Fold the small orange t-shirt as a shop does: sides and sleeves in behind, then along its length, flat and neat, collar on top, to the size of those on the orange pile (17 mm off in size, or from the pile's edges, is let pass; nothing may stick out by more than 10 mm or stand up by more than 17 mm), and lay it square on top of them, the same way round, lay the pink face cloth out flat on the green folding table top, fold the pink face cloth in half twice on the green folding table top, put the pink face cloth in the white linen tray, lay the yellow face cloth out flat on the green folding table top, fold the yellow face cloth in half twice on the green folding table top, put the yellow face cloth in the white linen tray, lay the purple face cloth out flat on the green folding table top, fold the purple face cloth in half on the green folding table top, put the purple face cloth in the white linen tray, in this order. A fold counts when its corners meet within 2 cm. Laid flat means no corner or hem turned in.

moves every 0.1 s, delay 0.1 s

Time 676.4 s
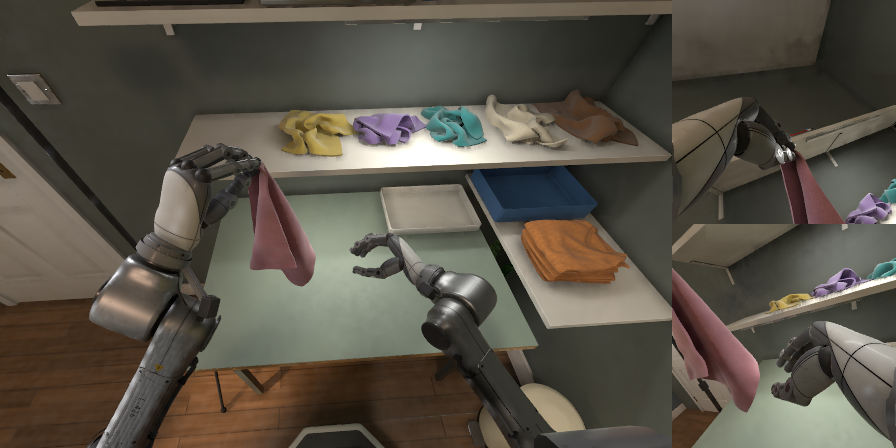C550 R511636338414550513501476597026t515530634i525571636m506571635r489572631e591643232 L466569336551515585492599488000t517458635i525443636m506445637r489448632e407643233

R494496493497501512500 Lt502483495
R492497494497501513500 Lt502483495
R491498494497502513500 Lt502484494
R490497493498502513500 Lt502484494
R489497493498502514500 Lt502484494
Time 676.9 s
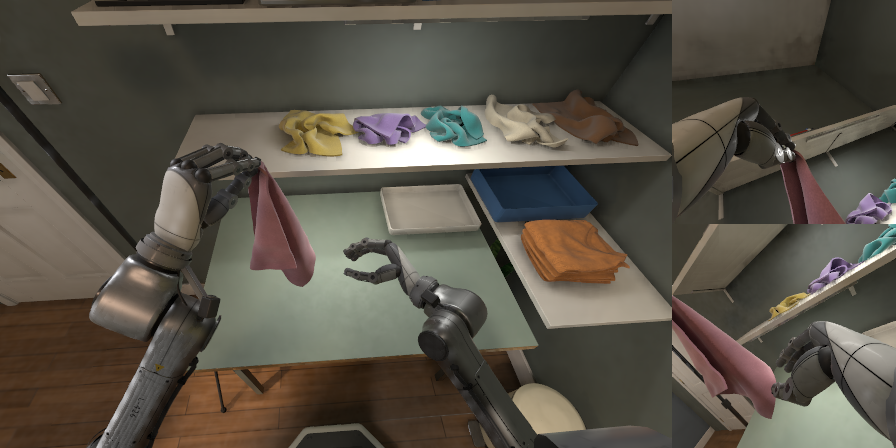C550 R506633335405529514509483598026t515530634i525571636m506571635r489572631e587643225 L466569336551515585492599488000t517458636i525443636m506445637r489448632e407643233

R488497493498503514500 Lt502483495
R487497493498503514500 Lt502483495
R486497493498503514500 Lt502483495
R486497493498503515500 Lt502484494
R486497493498504515500 Lt502484494
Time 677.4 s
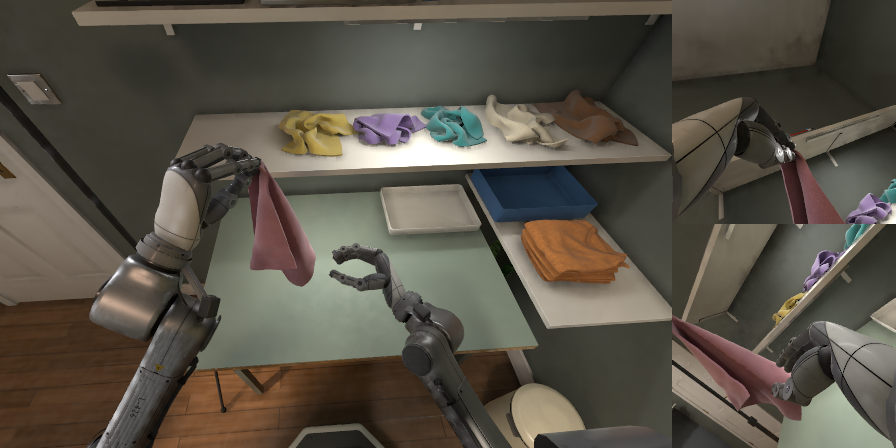C550 R499631332402503518518490598026t515530634i525571636m506571635r489572631e578644219 L466569336551515585492599488000t517458636i525443636m506445637r489448632e407643233

R485497493499504515500 Lt502484494
R485497493499504514500 Lt502483495
R488497494499504512500 Lt502483495
R490498495499503509500 Lt502483495
R493498496500502507500 Lt502484494
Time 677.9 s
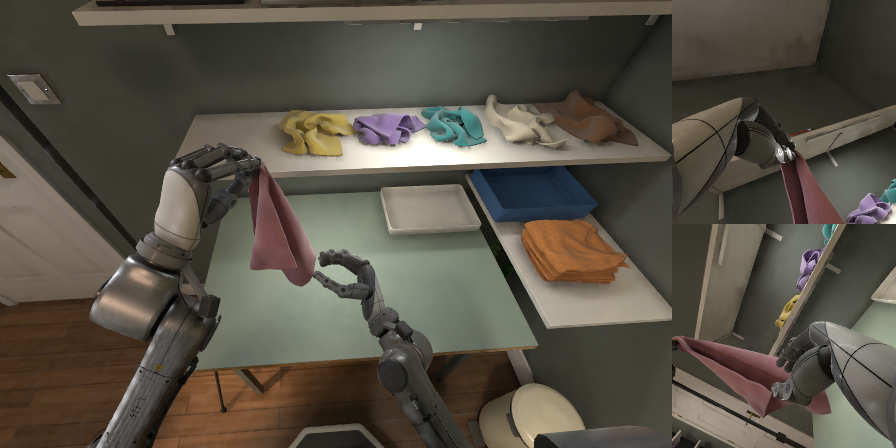C550 R492629330406479526527498596026t515530634i525571636m506571635r489572631e570645214 L466569336551514585492599488000t517458636i525443636m506445637r489448632e407643233

R496498497500501504500 Lt502484494
Lt502484494
Lt502483495
R501500499 Lt502483495
Lt502483495
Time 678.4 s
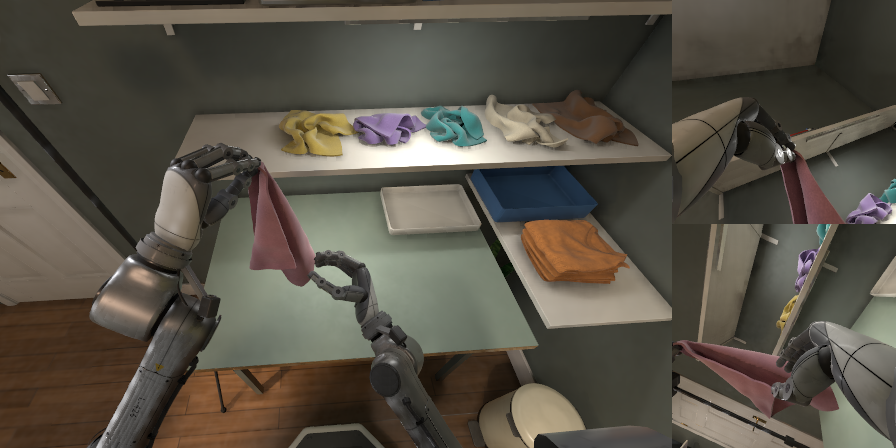C550 R490628329407474527528500596026t515530634i525571636m506571635r489572631e568645213 L466569336551514585492599488000t517458636i525443636m506445637r489448632e407643233

Lt502484494
R500499499 Lt502484494
R497498500 Lt502484494
R493498500 Lt502483495
R490498500 Lt502483495
R487498500 Lt502483495
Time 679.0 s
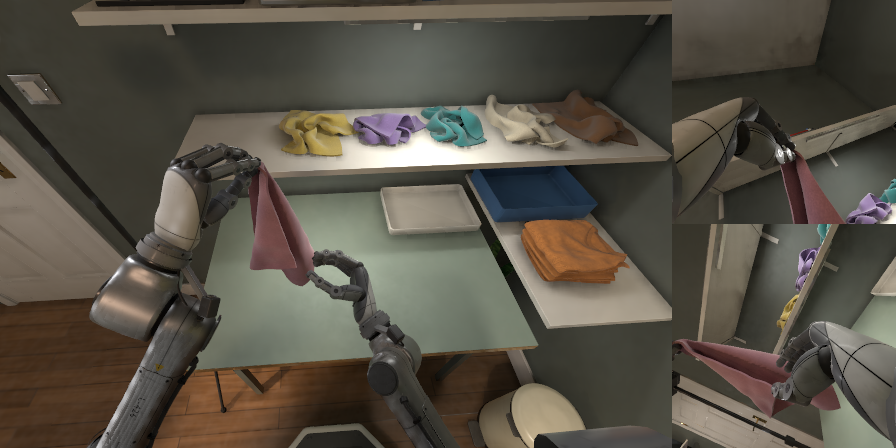C550 R489628329407475527528500596026t515530634i525571636m506571635r489572631e566645213 L466569336551514585492599488000t517458635i525443636m506445637r489448632e407643233

R486497500 Lt502484494
R486497500 Lt502484494
R487498500 Lt502484494
R487498500 Lt502483495
R487497501 Lt502483495
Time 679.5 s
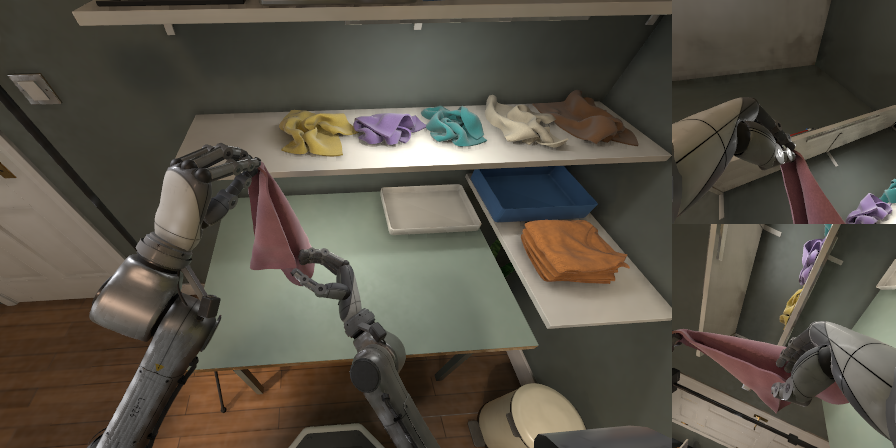C550 R481627330407475527528500596026t515530634i525571636m506571635r489572631e558645213 L466569336551514585492599488000t517458635i525443636m506445637r489448632e407643233

R487497501 Lt502483495
R490498500 Lt502484494
R494499499 Lt502484494
R498499499 Lt502484494
Lt502483495
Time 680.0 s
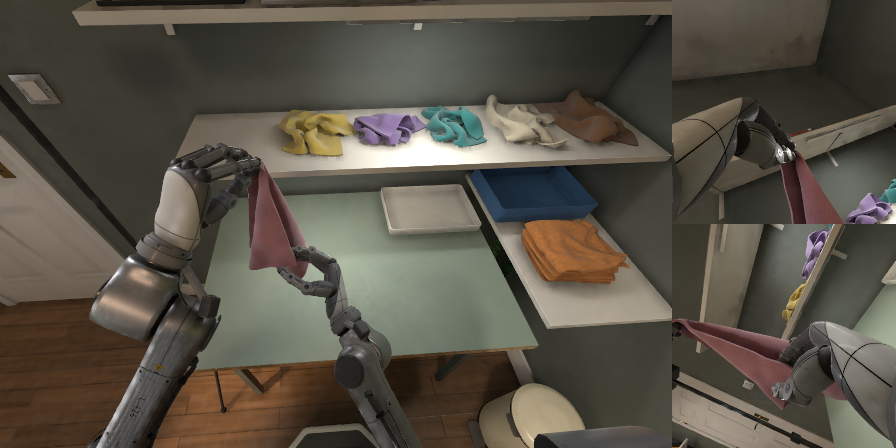C550 R475626331407475527528500596026t515530634i525571636m506571635r489572631e551645214 L466569336551514585492599488000t517458636i525443636m506445637r489448632e407643233

Lt502483495
Lt502483495
Lt502484494
Lt502484494
Lt502484494
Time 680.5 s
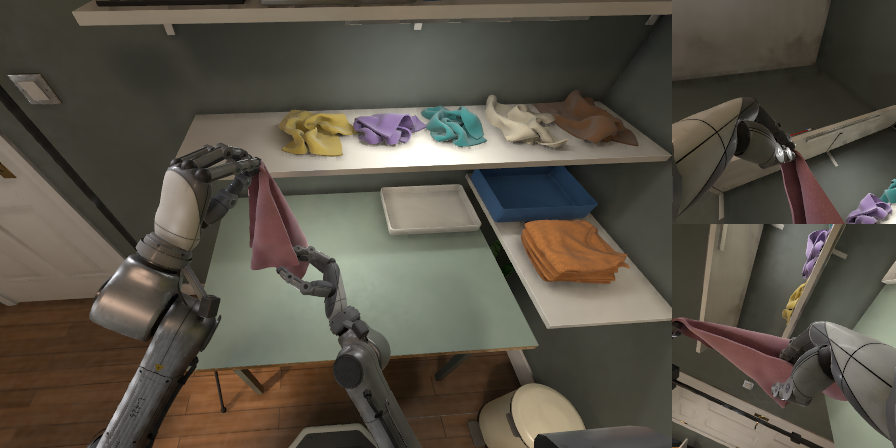C550 R475626331407475527528500596026t515530634i525571636m506571635r489572631e550645214 L466569336551514585492599488000t517458636i525443636m506445637r489448632e407643233

Lt502483495
Lt502483495
Lt502483495
Lt502484494
Rt500503500i500497500m500498500r500498500 Lt502484494
R501498500t501506500i500494500m500495500r500496500 Lt502484494
R500498501i500494500m500495500r500496500 Lt502483495
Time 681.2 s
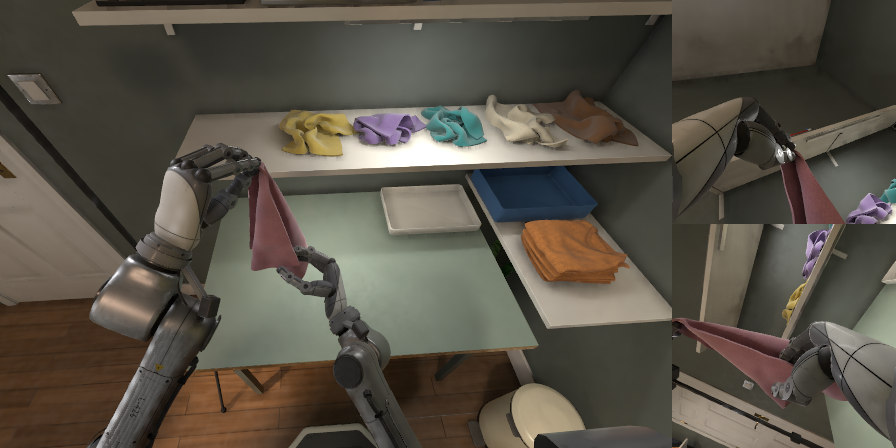C550 R475626331407475527528500596023t515531634i525570636m506570635r489571631e550645214 L466569336551514585492599488000t517458635i525443636m506445637r489448632e407643233

R500498502t501505500i500494500m500495500r500496500e501501505 Lt502483495
Rt501504500i500494500m500495500r500496500 Lt502483495
R501499501t501504500i500493500m500495500r500496500 Lt502484494
R501499502t501504500i500493499m500495500r500495500 Lt502484494
R500498502t501504500i500493499m500495500r500495500 Lt502484494
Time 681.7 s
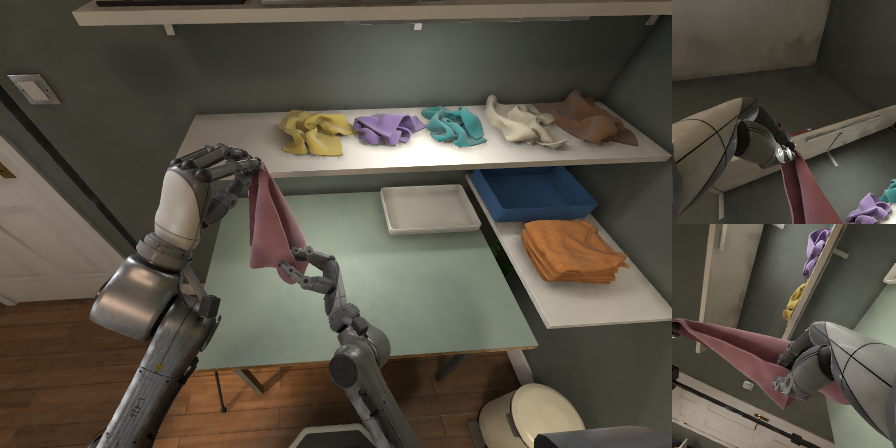C550 R475626332407475527528500596007t516538634i525561636m506563636r489565631e551646215 L466569336551514585492599488000t517458636i525443636m506445637r489448632e407643233

Rt501504500i500494499m500495500r500495500 Lt502483495
Rt501505500i500494499m500494500r500495500 Lt502483495
R501499499t501507500m500494500r500495500 Lt502483495
Rt500502499m500493499r500495500 Lt502484494
Rt501510497i498494498m500496498r500494500 Lt502484494
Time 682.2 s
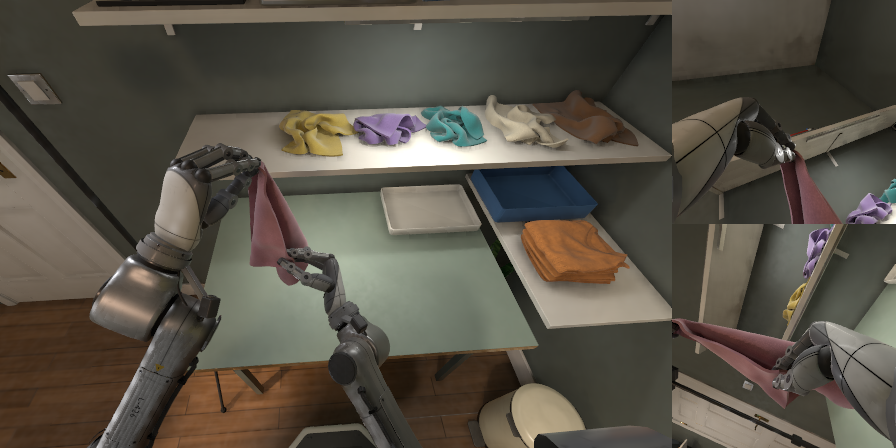C550 R474626333407475527528500596001t516539636i526555636m507556637r489556631e550646216 L466569336551514585492599488000t517458636i525443636m506445637r489448632e407643233

Rt502516496i497492497m500494497 Lt502484494
Rt503520494i497491496m499494496 Lt502483495
Rt502519494 Lt502483495
Rt502518494 Lt502483495
Rt502517495 Lt502484494
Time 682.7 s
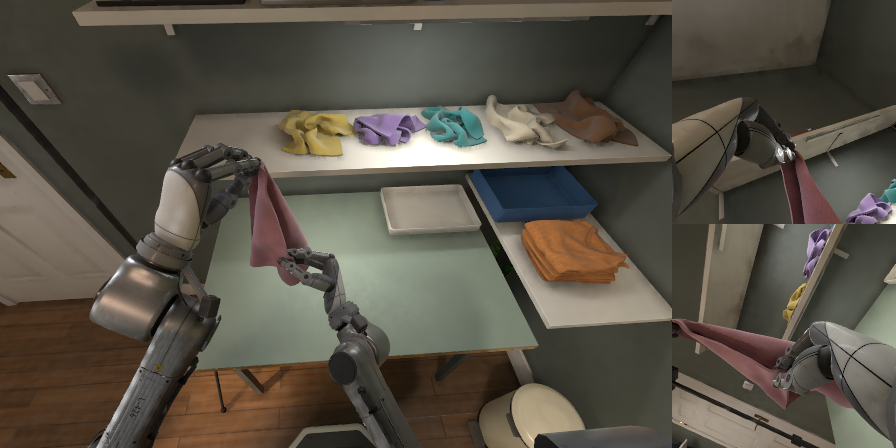C550 R474626333407475527528500596000t517540636i526556636m506556637r489551631e550646216 L466569336551514585492599488000t517458636i525443636m506445637r489448632e407643233

Rt502517495 Lt502484494
Rt502517495 Lt502484494
R502500500t502517494 Lt502483495
R506500502502500497500t502517494m500493497 L500502501499500500500t502483495
R510501504503501493500t502517494 L499505504498500501500t502483495
